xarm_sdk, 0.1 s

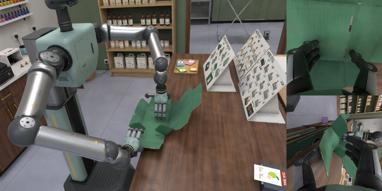R 434 -235 74, 0 91 -41, 0 41 91, 61, tips 0 -41 145, 23 38 146, 0 38 146, -23 38 146. L 503 72 20, 0 -1 -100, -1 100 -1, 81, tips 0 51 145, 23 -48 146, 0 -48 146, -23 -48 146. Base. Camera 707 -989 819, -24 82 -53, 97 23 -8
right.set_servo_cartesian([433.5, -235.0, 73.8, 114.4, 0.3, 179.9])
right.set_gripper_position(412)
right.move_thumb(0.0, -40.9, 145.2)
right.move_index(23.0, 37.9, 146.4)
right.move_middle(0.0, 37.9, 146.4)
right.move_ring(-23.0, 37.9, 146.4)
left.set_servo_cartesian([502.5, 71.5, 19.6, -179.3, -0.2, -179.7])
left.set_gripper_position(545)
left.move_thumb(0.0, 50.5, 144.5)
left.move_index(23.0, -48.1, 146.5)
left.move_middle(0.0, -48.1, 146.3)
left.move_ring(-23.0, -47.8, 146.2)
base.move(0.0, 0.0, 0.0)

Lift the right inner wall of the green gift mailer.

right.set_servo_cartesian([444.3, -225.7, 94.2, 111.8, 0.6, 179.9])
right.set_gripper_position(408)
right.move_thumb(0.0, -39.7, 144.2)
right.move_index(23.0, 37.5, 146.8)
right.move_middle(0.0, 37.5, 146.8)
right.move_ring(-23.0, 37.5, 146.8)
left.set_servo_cartesian([501.9, 72.2, 8.8, -179.7, -0.4, -179.6])
left.set_gripper_position(524)
left.move_thumb(0.0, 47.5, 145.5)
left.move_index(23.0, -48.1, 147.1)
left.move_middle(0.0, -47.4, 146.9)
left.move_ring(-23.0, -48.8, 147.2)
base.move(0.1, 0.0, 0.0)
